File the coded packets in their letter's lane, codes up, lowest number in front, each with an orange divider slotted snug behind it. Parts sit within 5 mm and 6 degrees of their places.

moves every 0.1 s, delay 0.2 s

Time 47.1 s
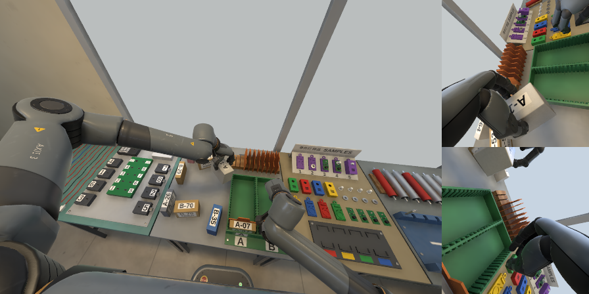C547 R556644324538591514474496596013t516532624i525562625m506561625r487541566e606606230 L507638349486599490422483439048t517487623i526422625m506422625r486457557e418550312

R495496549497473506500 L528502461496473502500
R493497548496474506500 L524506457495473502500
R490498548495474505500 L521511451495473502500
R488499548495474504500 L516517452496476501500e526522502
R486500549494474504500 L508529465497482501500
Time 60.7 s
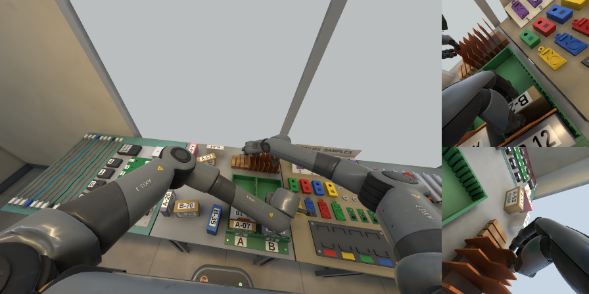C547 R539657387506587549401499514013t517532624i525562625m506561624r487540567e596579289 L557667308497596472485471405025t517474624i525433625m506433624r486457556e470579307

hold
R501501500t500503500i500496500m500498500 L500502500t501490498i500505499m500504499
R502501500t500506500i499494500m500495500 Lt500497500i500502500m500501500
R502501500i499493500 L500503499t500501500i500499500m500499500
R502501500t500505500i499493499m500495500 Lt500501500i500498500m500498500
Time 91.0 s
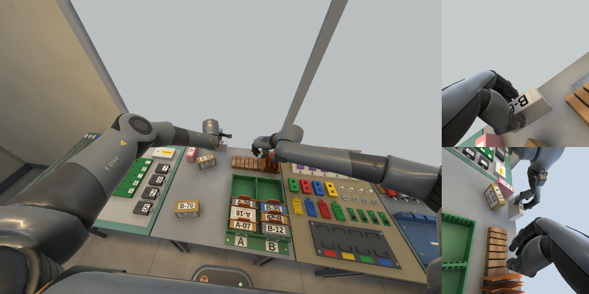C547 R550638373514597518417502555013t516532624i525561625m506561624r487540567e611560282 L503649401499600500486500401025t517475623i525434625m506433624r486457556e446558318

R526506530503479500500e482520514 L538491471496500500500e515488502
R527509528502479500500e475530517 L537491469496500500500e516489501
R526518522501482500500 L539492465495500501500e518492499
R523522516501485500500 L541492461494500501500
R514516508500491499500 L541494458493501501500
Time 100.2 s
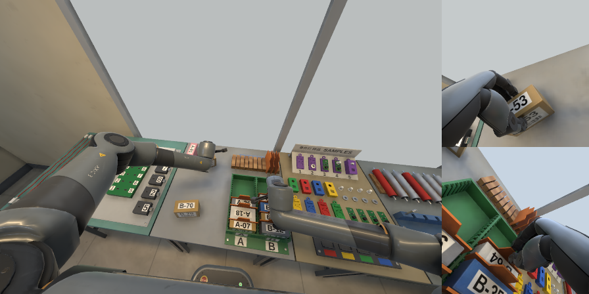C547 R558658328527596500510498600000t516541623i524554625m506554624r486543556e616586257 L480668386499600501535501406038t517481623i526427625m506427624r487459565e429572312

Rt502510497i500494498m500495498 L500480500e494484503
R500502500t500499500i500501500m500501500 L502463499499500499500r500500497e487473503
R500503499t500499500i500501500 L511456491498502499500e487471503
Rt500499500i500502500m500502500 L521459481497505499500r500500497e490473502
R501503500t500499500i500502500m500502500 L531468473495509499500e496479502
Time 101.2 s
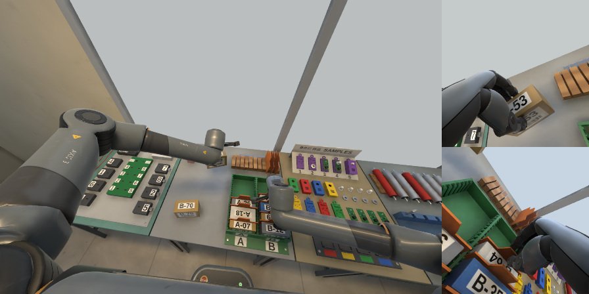C547 R558653329527596501506498600011t517533624i525561625m506561624r487542559e619581257 L499644368501599490518490402037t517481624i526428625m506427625r487459557e426555315

R520477528499475502500r500499505 L542494462493512500500e519498504
R519485529499475502500 L542498462493512500500e523502504
R516490531499475502500 L540505461493511500500e527504504
R514494531498475503500 L535513463494509500500
R511496531498475503500 L521524474496507500500
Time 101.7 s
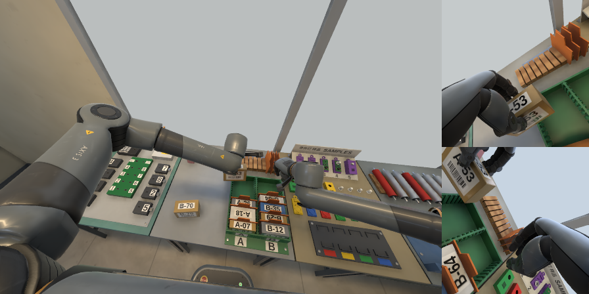C547 R567640343522597509465499594013t516532624i525562625m506562624r487541566e625562255 L521642347498597476495476403037t517481624i526428625m506427625r486457556e438555317

R508498531498475502500 L507530486497504500500
R505500530498477501500 L499522494
R503500528499479501500
R501502527499479501500
R499504527498479501500
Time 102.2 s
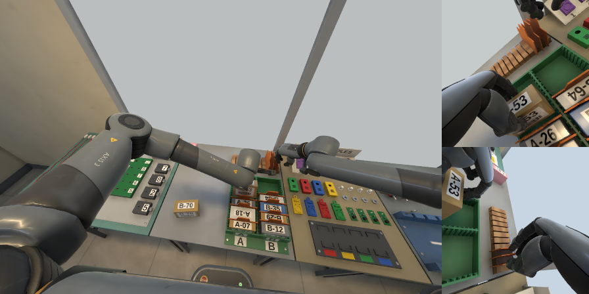C547 R572639361512598514425500566013t516532624i525562625m506562624r487541566e621553267 L529652336495596471486471405037t517481624i526427625m506427625r486457556e444561317

R496506530497477501500
R493510533497475501500
R490514533498476501500
R489518528498479500500
R491519521499484500500
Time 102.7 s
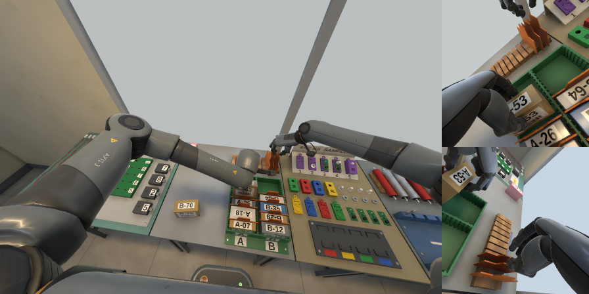C547 R569642377505599514405500532013t516532624i525562625m506562624r487541566e605564287 L528652337495596471487471405037t517481624i526427625m506427625r486457556e443561317

R495512509500492500500
R500505501500497499500
R504500499500500499500
L502499499
R502502500 L501502499500501500500
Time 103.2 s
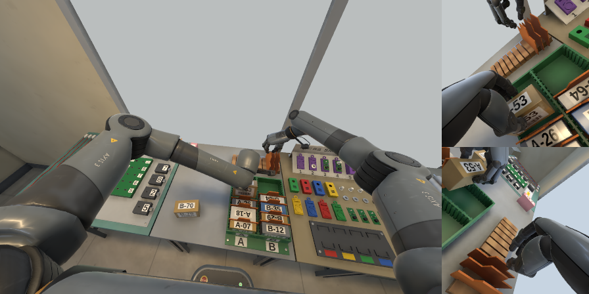C547 R566649384501599513401500513013t516532624i525562625m506562624r487541566e592570296 L528652337495596471487471405037t517481624i526427625m506427625r486457556e443561317

R502509500 L501510498500501501500
R501516500 L500518497501501501500
R499519500 L500522497e507510498
R497516500 L500522497
R497509500 L500521498
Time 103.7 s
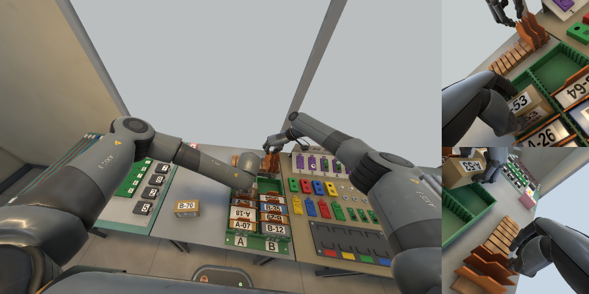C547 R567654384502599513401500513013t516532624i525562625m506562624r487541566e588573297 L529657335494596472486471405037t517481624i526427625m506427625r486457556e446565316

L499519498
L500509499
L500502499
L500500500
hold
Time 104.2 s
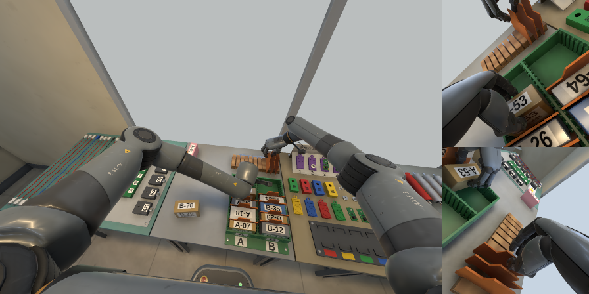C547 R566657384502599513401500513013t516532624i525562625m506562624r487541566e586575298 L529666335494596472485472405037t516481624i526428625m506427625r486457556e447570315

hold
hold
hold
R501500500t500504500i500496500m500497500 L500501500t501491499i500505499m500504499
R502500500t500506500i499495500m500496500 Lt500497500i500501500m500501500
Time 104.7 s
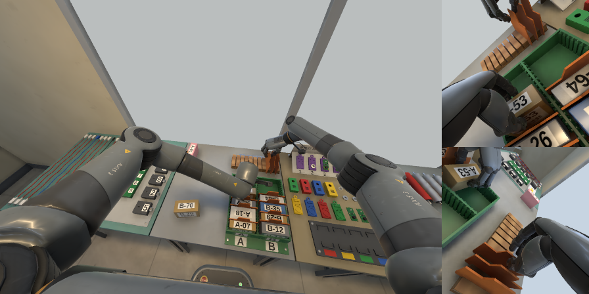C547 R566657384502599514401500514013t516532624i525562625m506562624r487541566e586575298 L529666335494596472485472405037t517481624i526428625m506427625r486457556e447570315

R501501500i499494500m500496500 L500502499t500501500i500499500m500499500
R501501500t500506500i499494500m500495500 Lt500501500i500498500m500498500
R502501500t500505500i499494500m500495500 L499501500t500501500i500498500m500498500
Rt500501499i500498499m500495500 L500496501t500502500i500497500m500497500
R501500500t501503499i500497499m500499500 L501481503t500506500i501493500m500494500r500501502
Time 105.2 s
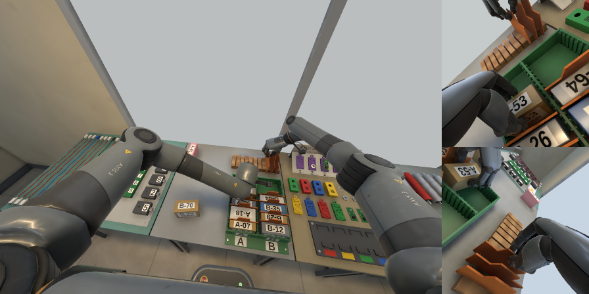C547 R567657385502599514401500513001t516538624i524556625m506556624r487541566e585575298 L529667335494596472485472405041t516483624i526426625m506426625r486457556e447570315

R501496500500501500500t502517494i499491497m500495497r500500499 L499466505t501510500i501489500m500489500r500501505e491478505
R499479499500503500500t504531486i499484493m500489493r500500497 L485460503501498498500t501512500i501487500m500488500r500501505e475471505
R496463498501505500500t506539479i498479490m500484490 L469462497502497495500t500508500r500501505
R489461492501510499500t506537479r500500497 L459474491504496493500r500501505
R481466486501516500500m500483490r500500497 L454487487504496493500r500501505
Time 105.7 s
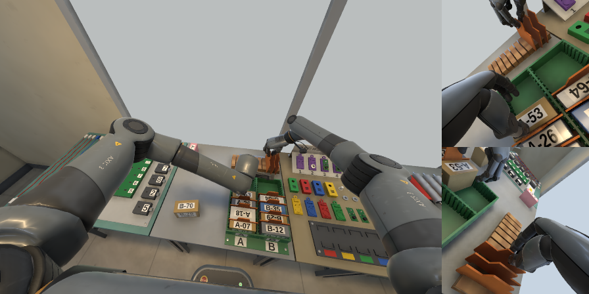C547 R567652384502599514401500517000t516540623i524554625m506554624r487541565e594570294 L524653336497596473487473405064t517494624i527413625m506414625r487458561e436559316

R477471483501519500500t507536480i498479490 L451496485504496492500r500501504
R476476482501520500500r500500497 L449500484505495491500e442499474
R474480480501522501500 L446502482505494490500e440500465
R473483479501523501500r500501497e515484485 L445504481505494490500e441501457
R473485479501522501500e512501486 L445505481506494490500e447500451
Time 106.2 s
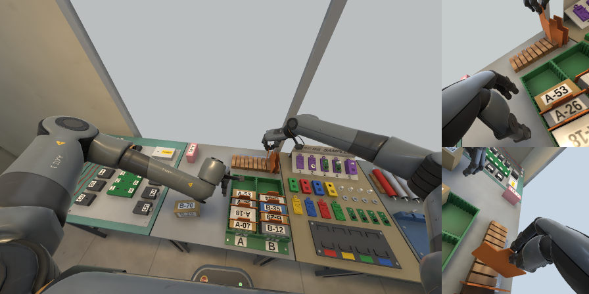C547 R557635376508599514412501547000t516541623i524554625m506554624r487541560e610555283 L500647329514598483491484402069t516496624i527411625m506411625r487460566e404558304

R473487478501523501500 L444508481507494489500e450498444
R473488477502525500500r500501498 L442512480506494489500e457494440
R472490476502526500500 L445518480505494491500e468494446
R471493475502526500500 L454524483504496494500e481500460
R471499473501526500500 L470522488503498496500e491503478
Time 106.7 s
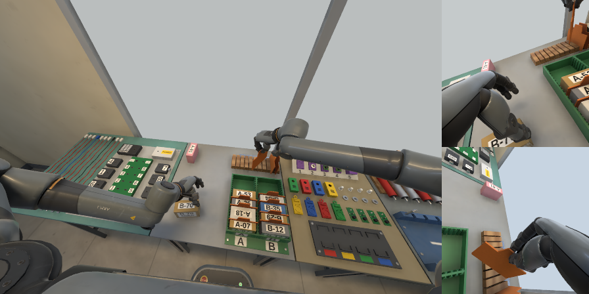C547 R543628364513599511440499580000t516541623i524554625m506554624r487542557e614559278 L470650320534594497501497400069t516496624i527411625m506411625r487460567e380556275

R472504472501527500500 L486512495
R475514470502527499500
R479524468501526499500
R483532469501523499500
R490536474501517499500 L500500499
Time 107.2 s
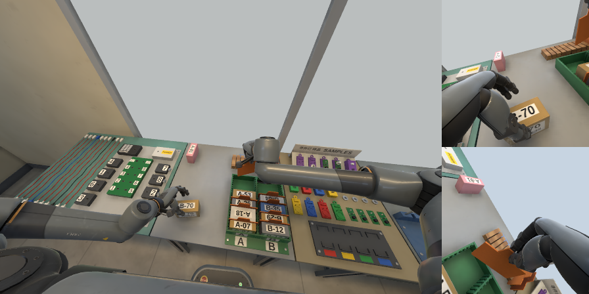C547 R528630347517598506486497599000t516541623i524554625m506554624r486542556e605574283 L460658317539592502504500400069t516496624i527411625m506411625r487460567e378557269

R495529482500510499500
R499514492
hold
hold
hold
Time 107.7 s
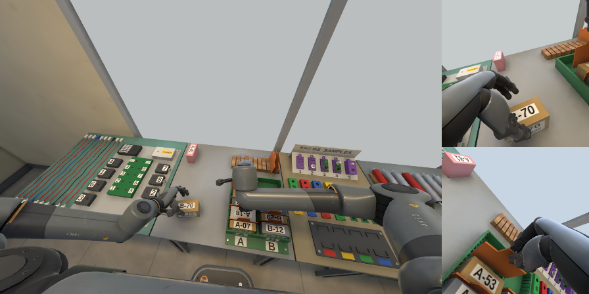C547 R525643338519598502508496600000t516541623i524554625m506554624r486542556e600584283 L460658317539592502504500400069t516496624i527411625m506411625r487460567e378557270

hold
R498502497501503500500 L502512500500500499500
R498505494502506501500e496505501 L504524500500500498500
R498506495502504501500 L503525499
R498505498t508536480i498478489 L501520499
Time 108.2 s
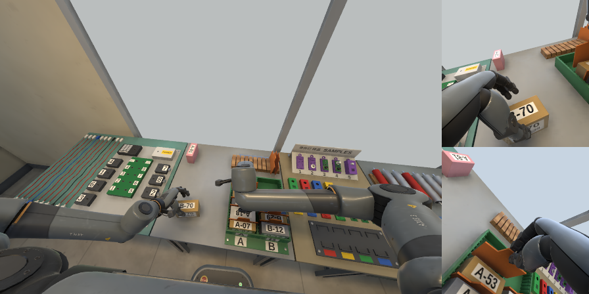C547 R524644337519598502513495599000t516541623i524554625m506554624r486542556e599585284 L461663317541591502504500400069t516496624i527411625m506411625r487460567e379561271

R500505499 L500511500
R501505499
R503504499 L500500500
R503505499
R502507500
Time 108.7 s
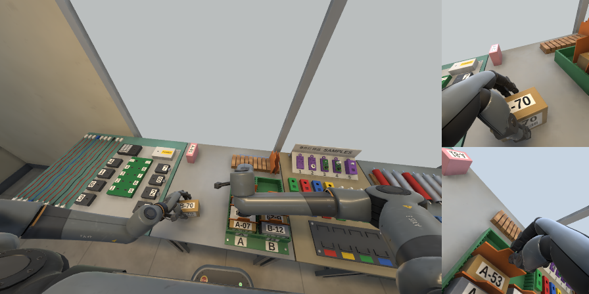C547 R525647336518598503514494599000t516541623i524554625m506554624r486542556e598586283 L461668317541591502504500400069t516496624i527411625m506411625r487460567e380565272

R500507500
R499504500
R500501500
hold
hold
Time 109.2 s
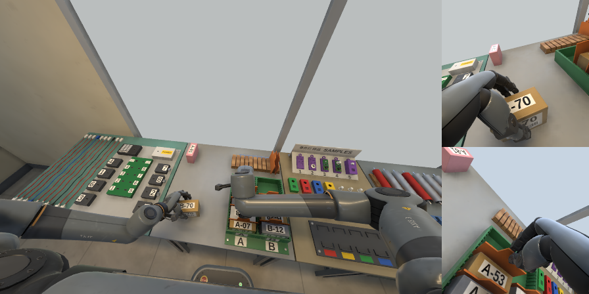C547 R525649336518598503514495599000t516541623i524554625m506554624r486542556e598587282 L461668317541591502504500400069t516496624i527411625m506411625r487460567e380565272

Lr500501500
R500500500
L500501500
hold
Lr500500501
hold
Lr500499501
R500500500500501501500 Lm500503500r500499500
R503503500500501503500 L500501500t500497500i500503500m500505500
R505507499501500505500 L500502500
R504511499501500505500 Lm500505500
R503513499501500503500 L500503500t500497500i500503500m500505500
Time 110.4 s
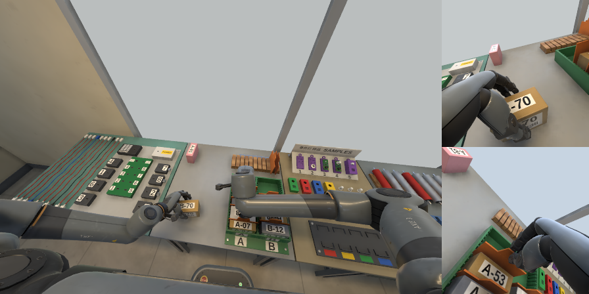C547 R526650336515599503514495599000t516541623i524554625m506554624r486542556e600587281 L461668317541591502504500400065t516495624i527412625m506415625r487460567e380565272

R501513500 Lm500505500
R500512500500500501500 L500503500t500497500i500503500m500501500
R499508500t508535481 Lt500497500i500503500
R500505500 L500502499i500503500
Re499498502 Lt500497500i500503500
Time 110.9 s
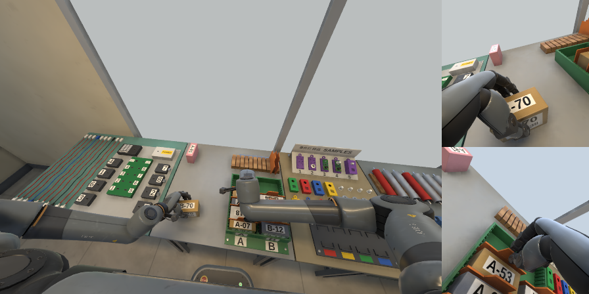C547 R526657336511599504515494599000t516541623i524554625m506554624r486542556e601589278 L461668317540592502504501400058t517491624i527416625m506418625r487460567e380566272

L500501500t500497500i500504500
Lt500496500
Li500500499
Lt500496500
Lt500497499i500502499m500503499
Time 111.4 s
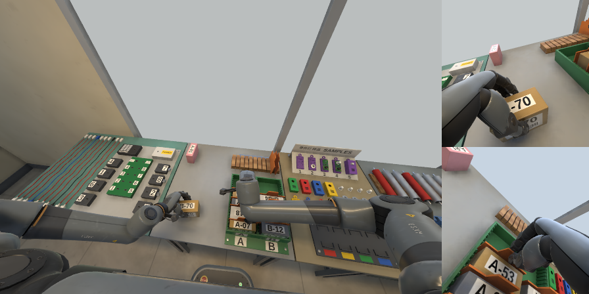C547 R526658336511599504515494599000t516541623i524554625m506554624r486542556e601589279 L461668317540591502504501400052t517487624i527419625m506418625r487460567e380566272

Lt501493499i500505500m500505499r500500498
Lt501488499i499508500m500507499r500500497
R500501501 Lt501488499
Lt501486499i499507500m500507499r500500497
Lt501486498r500500497
hold
Lr500500497
hold
R500502500t504519492i499488495m500491495
